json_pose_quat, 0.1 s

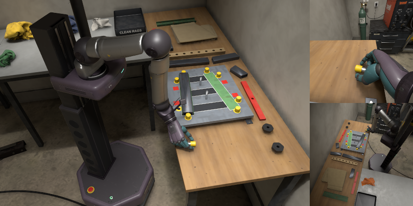R 540 -38 858, 61 19 -77, 30 -95 0, 20, tips 15 22 124, 15 71 125, 6 43 71, -10 41 62, -22 40 56. Base. Camera 688 -730 1804, -30 65 -70, 93 37 -6
{"arm": {"position": [0.540, -0.038, 0.858], "rotation": [0.052, -0.929, -0.144, -0.337], "gripper": 0.020, "thumb": [0.015, 0.022, 0.124], "index": [0.015, 0.071, 0.125], "middle": [0.006, 0.043, 0.071], "ring": [-0.010, 0.041, 0.062], "little": [-0.022, 0.040, 0.056]}, "base": [0.000, 0.000, 0.000]}

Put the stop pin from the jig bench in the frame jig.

{"arm": {"position": [0.541, -0.038, 0.858], "rotation": [0.048, -0.939, -0.145, -0.307], "gripper": 0.021, "middle": [0.006, 0.043, 0.073], "ring": [-0.010, 0.041, 0.064], "little": [-0.022, 0.040, 0.058]}}
